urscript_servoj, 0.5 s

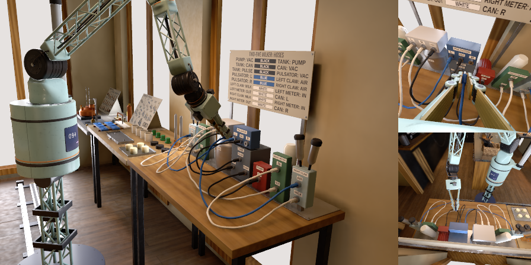R joints 14 50 112 -81 -39 26, 879 7 275, 47 53 -71, 74 -67 -2, 14. Torso joints 335. Base. Camera 947 -1480 639, -12 96 -24, 99 13 2
servoj([0.2440, 0.8703, 1.9611, -1.4200, -0.6894, 0.4618])
rq_move(235)
set_torso([0.335])
set_base([0.000, 0.000, 0.0000])

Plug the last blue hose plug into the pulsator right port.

servoj([0.1591, 0.9322, 1.9463, -1.0746, -0.6300, 0.3328])
rq_move(255)
set_base([0.000, 0.000, -0.0002])
